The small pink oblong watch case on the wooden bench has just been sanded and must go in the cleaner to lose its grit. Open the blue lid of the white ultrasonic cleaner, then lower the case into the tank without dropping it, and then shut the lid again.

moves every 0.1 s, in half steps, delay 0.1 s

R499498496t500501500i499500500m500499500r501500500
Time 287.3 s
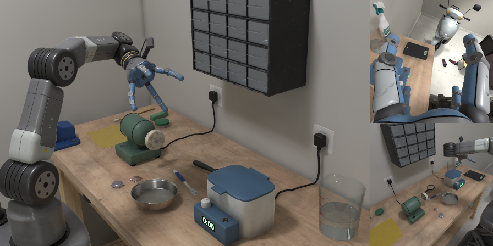C522 R476592536550538422415540465126t500427623i572500623m500572623r428500623e416566519

R501502496506502499500t500512500i488500500m500488500r512500500
R505508493511504496500
R514518487525508492500t500510499i490500499m500490499r510500499
R524532484540514485500t500507499i490500499m500490499r510500499
R529542481553520481500t500506500i496500500m500496500r504500500
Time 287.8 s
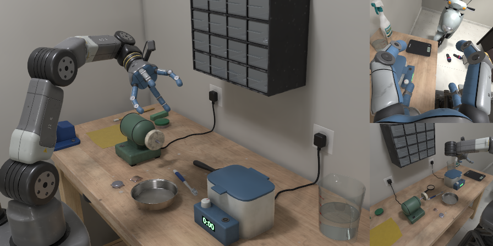C522 R478595535548546426416549476106t500440623i559500623m500559623r441500623e417566518

R531548478561526479500t500505500i495500500m500495500r505500500
R531548478564534481500t500499501i491500500m500491500r509500500
R529546479562538481500t500512501i472500497m500472497r528500497
R529544481560542481500t500502500i501500500m500501500r499500500
R529542481558544484500i508500500m500508500r492500500
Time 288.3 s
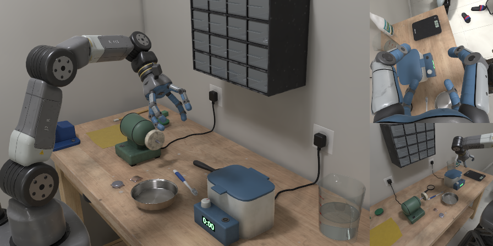C522 R487609530540574446429562532077t500450624i540500623m500540623r460500623e419563510

R527542481556548484500
R525540481554550484500
R523538482552552485500i502500500m500502500r498500500
R523538482553552487500
R523538482551554487500
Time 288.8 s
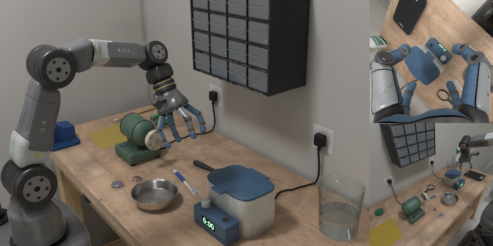C522 R494621527533590471466540585092t500447623i553500623m500553623r447500623e420562504

R523538482549556487500
R522536484547558490500
R522536484547558490500
R520536484545558490500
R520534484545558490500
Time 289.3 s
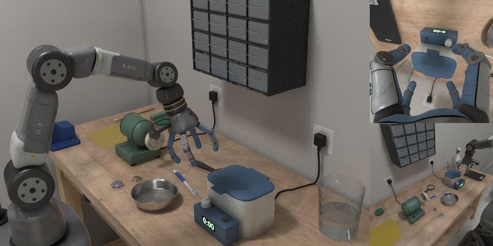C522 R500632524534594495520498598093t500447623i553500623m500553623r447500623e421561498

R520534486545560490500
R518536487543560490500
R518536487543560490500
R518534487543560492500
R518532487541556493500
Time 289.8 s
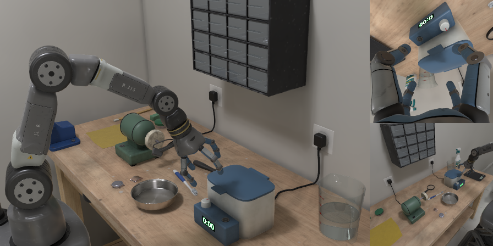C522 R506642521544589511566460563093t500447623i553500623m500553623r447500623e422561496

R516528489535550492500
R510520490527540493500
R505512495517526495500
R504506497510514496500
hold
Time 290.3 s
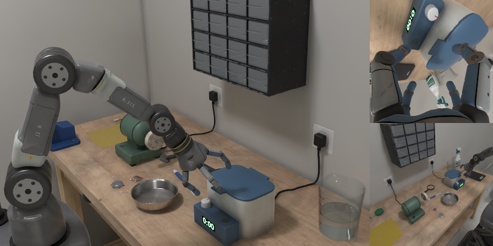C522 R510648519554583515580444523093t500447623i553500623m500553623r447500623e425562495

hold
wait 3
R497496496
hold
hold
R500496498
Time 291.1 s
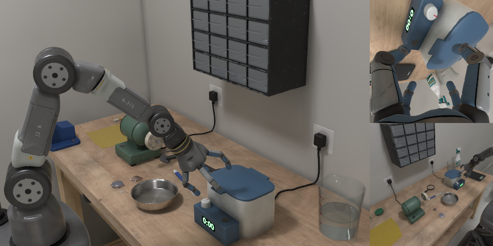C522 R510648519554583515580444522093t500447623i553500623m500553623r447500623e425562495

hold
R502500500
R507506505
R516514511502498498500
R530526521503496493500
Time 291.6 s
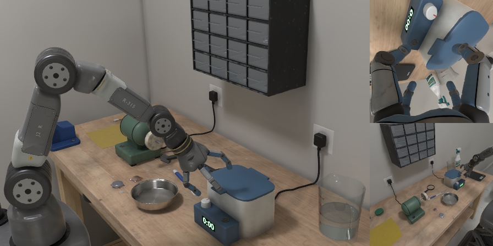C522 R511649519554583515580444522093t500447623i553500623m500553623r447500623e426562495

R542534529503496491500
R544530531503496493500
R539518528501496496500
R530504523501496496500
R523490516
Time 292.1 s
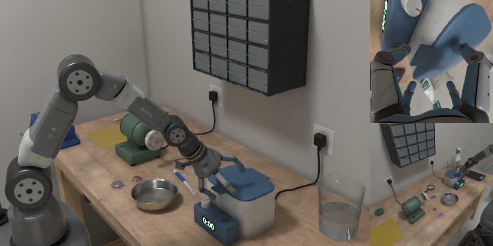C522 R521656527558580518576439524093t500447623i553500623m500553623r447500623e436568500

R514470508502498498500
R509450507501498496500
R516426509503500493500t500505501
R525408516503500491500t500506501
R537400524503498491500t500507501
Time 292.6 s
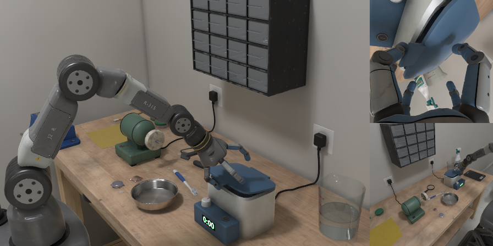C522 R525647530559578520574437525096t500443623i553500623m500553623r447500623e435567500

R546406529503498491500t500503500
R550422532505498491500
R555444535505496491500
R564464544503496491500
R574480550503496491500t500499500
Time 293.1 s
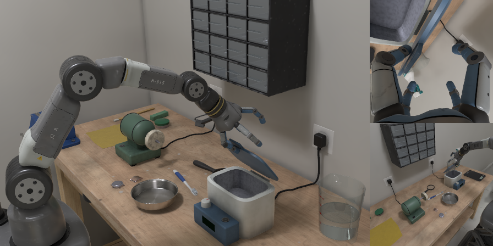C522 R538625538565573524568431525091t500449623i553500623m500553623r447500623e438569502

R576494550503496491500
R566506543503496493500
R546508529t500499500
R525504516
R509500505
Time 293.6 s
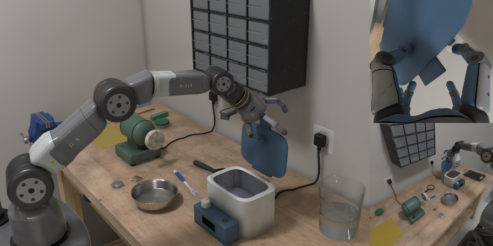C522 R555625551567569527564428526092t500448623i553500623m500553623r447500623e453587509

R502498500
hold
hold
R490490492500500502500t500507500i493500500m500493500r507500500
R479482485499500504500t500512500i488500500m500488500r512500500
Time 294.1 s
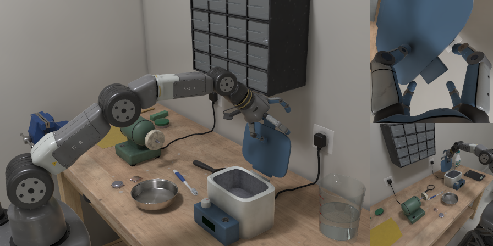C522 R557625552567569527564427526092t500447623i553500623m500553623r447500623e455589510

R461472476495498509500i488500500m500488500r512500500
R445466473492496514500t500507500i488500500m500488500r512500500
R434472483490490512500t500507500i494500500m500494500r506500500
R428488496488482510500t500505500i495500500m500495500r505500500
R425508515483472507500t500505500i495500500m500495500r505500500
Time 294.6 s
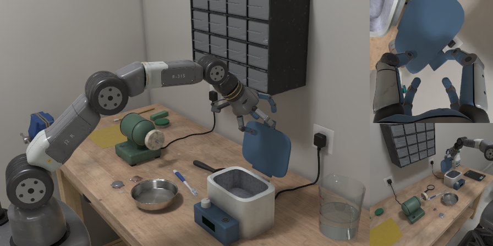C522 R546619547561575526568434532064t500461623i538500623m500538623r462500623e447579507

R422522532483462505500t500505499i493500499m500493499r507500499
R416536545480456503500t500513496i481500494m500481494r519500494
R412544552480452503500t500501500i499500500m500499500r501500500
R410546554480448501500i504500501m500504501r496500501
R412546554480448501500
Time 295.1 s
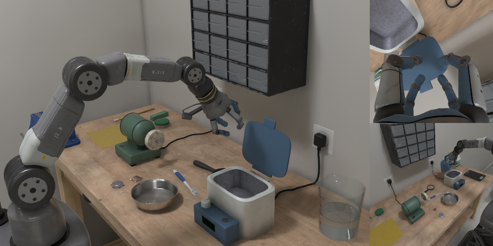C522 R524627557547582532553445564040t500472621i525500621m500525621r475500621e437570507

R412546556480448503500
R412544556480450503500
R412544554480450501500
R412546554480448501500
R410546556480448501500
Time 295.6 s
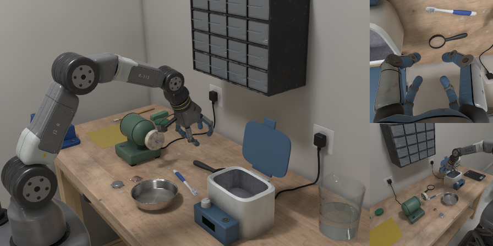C522 R500640572530589534516460590053t500467623i533500623m500533623r467500623e431569512

R412546556480450501500
R412546554480450501500
R412544556480448503500
R412544556480448503500
R412546554482450501500
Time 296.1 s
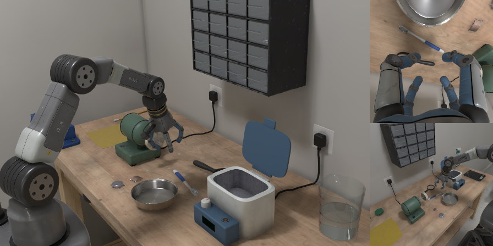C522 R475653588514595527471478593053t500467623i533500623m500533623r467500623e428573523

R416550553482450501500
R421554550480450501500
R431564545480450501500
R441572537482450501500
R458576526484454501500
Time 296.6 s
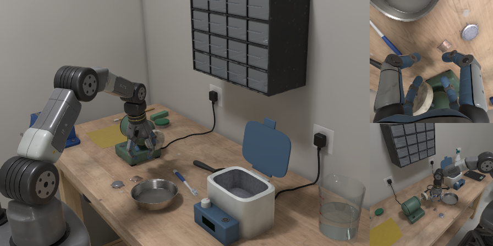C522 R453669602503599512431494572053t500467623i533500623m500533623r467500623e424584538

R473574517486462500500
R477556518490470500500r498500500
R486536513494480499500r496500500
R495514507r495500500
R499498504r495500501
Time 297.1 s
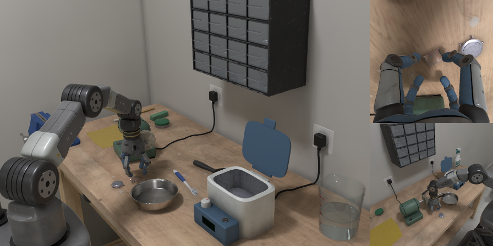C522 R446686606500600501412500548053t500467623i533500623m500533623r470500623e424599548

R501494504498498498500r494500501
hold
R499494504r495500500
hold
hold
R498494498
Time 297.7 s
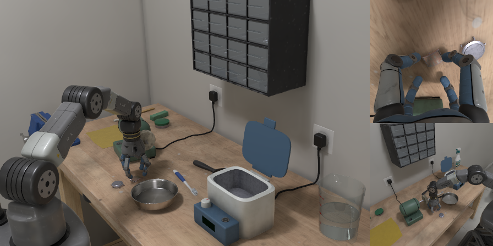C522 R446687606500600501412500547053t500467623i533500623m500533623r466500623e424600548

R499494492500496498500
R500494488498496498500
R501494484498496498500
Rr502500500
R501496492500500500500r503500500
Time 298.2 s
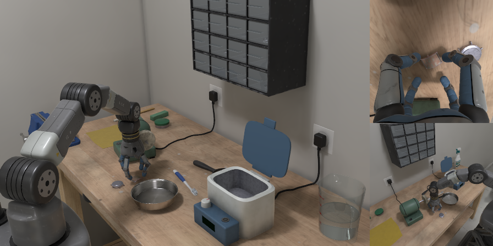C522 R446687604501600500410501544053t500467623i533500623m500533623r463500623e424597547

hold
hold
Rt500501500
R500500498t500505499i494500499m500494499r507500498
R500504498500502500500t500501500i499500500m500499500r502500500
R500506498t500506498i492500498m500492498r509500497
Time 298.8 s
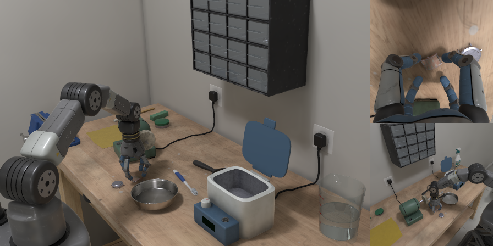C522 R446687603501600500410501544048t500469623i531500623m500531623r468500623e424597547

R498506498t500499501i501500501m500501501r499500501
R498504498500502502500t500498501i502500501m500502501
R500504498t500497501
R500506498
R500506498
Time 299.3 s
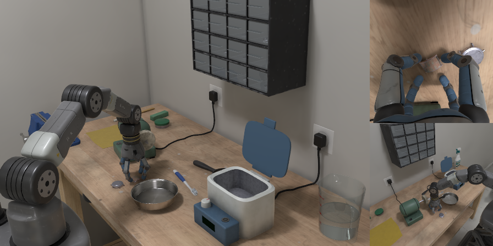C522 R446689604500600500411500546049t500468623i531500623m500531623r469500623e424599547

R500506498
R499506496
R499506496
R499498496
hold
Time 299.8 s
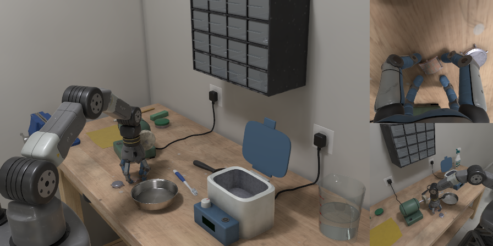C522 R446691604500600500411500546050t500468623i531500623m500531623r468500623e424600548

R500498498
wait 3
Rt500505500i495500500m500495500r506500500
R497498494
Rt500505500i495500500m500495500
Rt500505500i495500500m500495500r506500500
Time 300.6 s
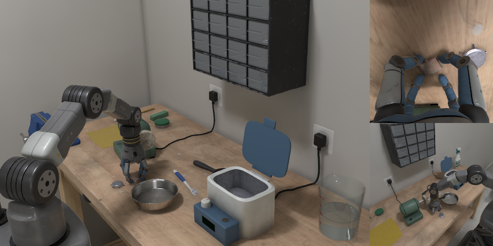C522 R446691603500600500411500546042t500472623i528500623m500528623r472500623e424599548

R499496496t500505500i495500500m500495500r506500500
Rt500505500i495500500m500495500r506500500
Rt500505500i495500500m500495500r506500500
R500498498t500505500i495500500m500495500r506500500
Rt500506500i495500500m500495500r506500500
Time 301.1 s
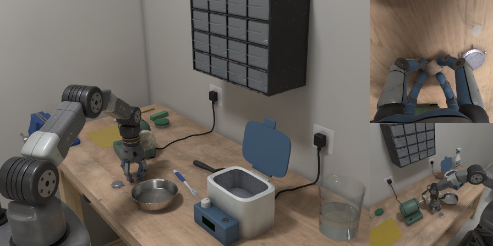C522 R446691603500600500411500546028t500480623i522500623m500521623r480500624e424599548

Rt500500499i499500500m500495500r502500500
Rt500502499i497500499m500498499r503500499
Rt500506497i492500496m500494497r509500496
Rt500510496i487500494m500489495r513500494
R499498496t500511495i484500493m500487493r515500492
Rm500487494
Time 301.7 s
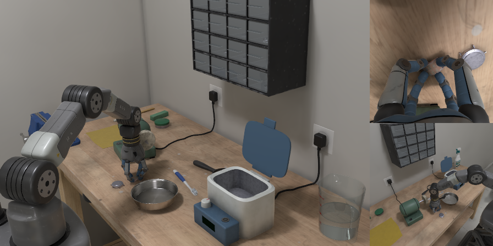C522 R446691603500600500411500546023t500482623i520500623m500518623r483500623e424599548

Rr514500493
Rt500506498i490500496m500493497r509500496
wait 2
R499486496
R499470492502502500500
R503452481504504499500
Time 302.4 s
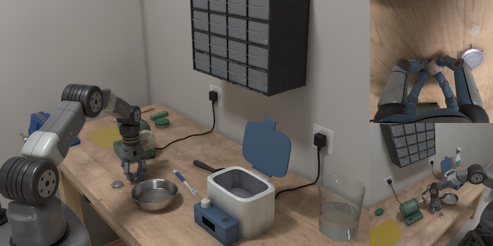C522 R446689603500600500411500546023t500482623i521500623m500518623r483500623e424598547

R509440470506508497500
R528436461511518494500
R547436453519530493500
R564432446525538492500
R573426443529544489500
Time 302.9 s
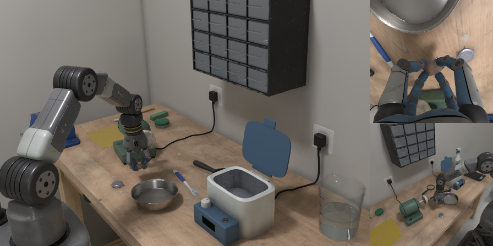C522 R453673594505599511420498560023t500482623i521500623m500518623r483500623e424583537

R577424440530546489500
R577426440530546489500
R582430437527548489500
R590434434525548490500
R597444430519546493500t500507497i490499496m501492497r508499497
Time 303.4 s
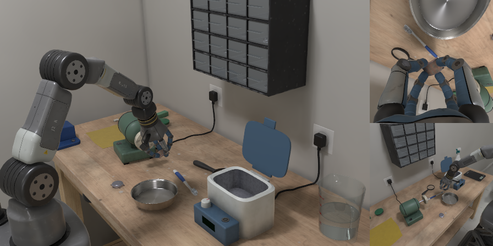C522 R476654579525592531453484587023t500482623i521500623m500518623r483500623e424568517

R601458428513542496500
R605474427508538499500i490499496m501493497r508499497
R605486427503536504500i490499496m501492497r509499496
R605494427499534506500i490499496m501492497r509499496
R605498427497532507500i490499496m501492497r509499496
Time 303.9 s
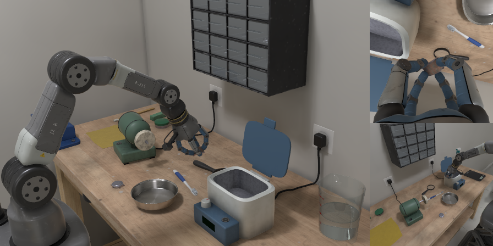C522 R504646560536589527487476596023t500482623i520500623m500518623r483500623e430567509

R603500427497530507500i490499496m501492497r508499496
R596502433497528509500i490499496m501492497r508499496
R576510444496522511500i490499496m501492497r508499497
R556522458492516514500i490499496m501492497r508499497
R535538469489512518500i490499496m501492497r508499497
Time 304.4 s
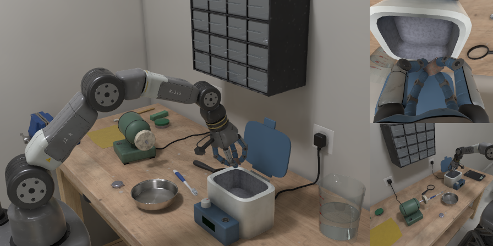C522 R529649543533593515513479597023t500482623i520500623m500518623r483500623e447578508

R519552478490508524500i490499496m501492497r508499497
R506562487490504524500i490499496m502492497r508499497
R499564494492500522500i490499496m502492497r508499497
R495560497493500516500i490499496m502492497r508499496
R495554497495500509500i490499496m502492497r508499496
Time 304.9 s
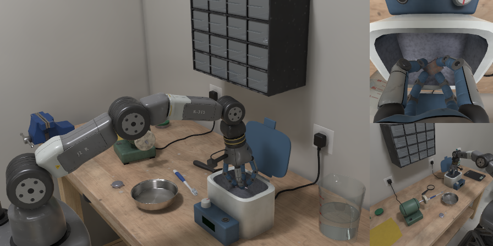C522 R532664539513599505520492598023t500482623i520500623m500518623r483500624e460598511

R496542499499500504500i490499496m502492497r508499496
R498530498499500504500i489499496m502492497r508499497
R500516498i489499496m502492497r508499497
Ri489499496m502492497r508499497
R498498498i490499496m502492497r508499497
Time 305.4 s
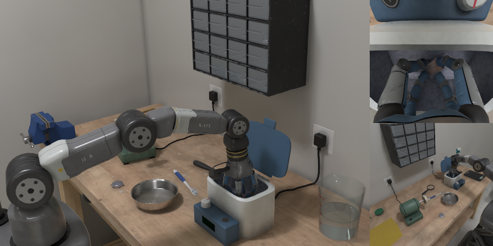C522 R531674538508600503520495598023t500482623i520500624m500518623r483500624e463608512

Ri490499496m502492497r508499497
Ri490499496m502492497r508499497
Ri490499495m502492496r508499496
R498500500i490499495m502492496r508499496
R498504502i490499496m502493497r508499497
R498506500i489499496m502493497r508499497
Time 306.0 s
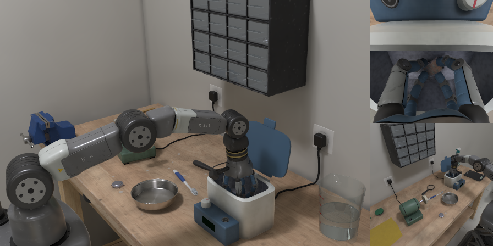C522 R531674539508600503520495598023t500482623i520500623m500518623r483500624e463607512

R498506498i489499496m502493497r508499497
R500506498i489499496m502493497r508499497
R498498498i489499495m502493497r508499496
Ri490499496m502493497r508499496
Rt500508497i489499496m502492497r509499496
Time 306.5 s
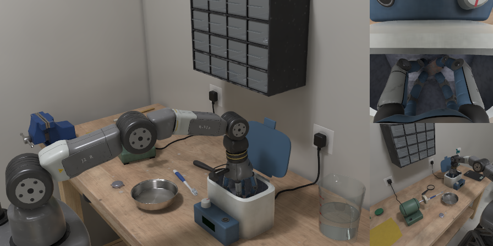C522 R531675539508600503520495598023t500482623i520500623m500518623r482500624e463608512

Rt500508496i488499495m502491496r510499495
Rt500507497i490499496m502493497r508499497
Ri490499496m502493497r508499497
Ri490499496m502493497r508499497
R500496498t500503499i495499499m501497499r504499499
Rt500499500i501500500m500501500r499500500
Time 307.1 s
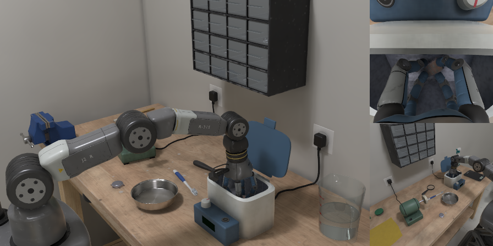C522 R531675539508600503520495598023t500482623i520500623m500518623r483500624e463608512

Rt500498500i502500500m500502500r498500500
R497496496t500496500i504500500m500504500r495500500
R498486498t500489500i512500500m500511500r487500500
R500474498502500498500t500489499i510500499m500511500r487500499
R500458498503500495500
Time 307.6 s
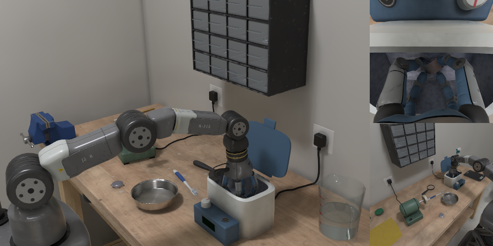C522 R531674539508600503520495598033t500476624i525500624m500523623r477500624e463608512

R500438498503500491500t500496500
R502420500507500483500i501500500m500502500r498500500
R505408503512500474500
R507402503519510468500
R507404503525522469500
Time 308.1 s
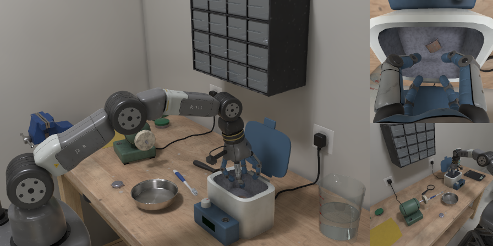C522 R533657540522597509519487597050t500468623i532500623m500531623r468500623e457592510

R509414503530534476500
R511430502532542486500
R511440502533544492500
R511442502533544494500
R511442502534544496500
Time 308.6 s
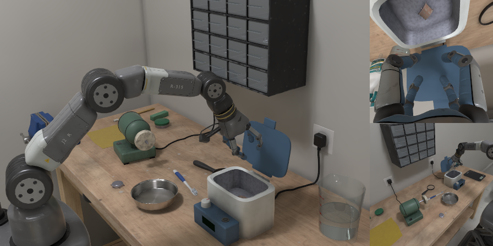C522 R536635541545587522543458580050t500468623i532500623m500531623r468500623e447577505

R513444504533544494500
R516446507532544495500
R518452511530542495500
R518460511526534496500
R514474508518522497500
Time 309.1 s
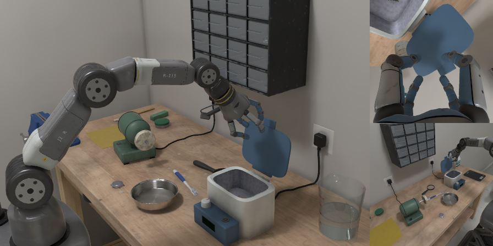C522 R541621543558577525566437540050t500468623i532500623m500531623r468500623e443574505

R507484505510512498500
hold
hold
hold
hold
Rt500487500i513500500m500489500r487500500
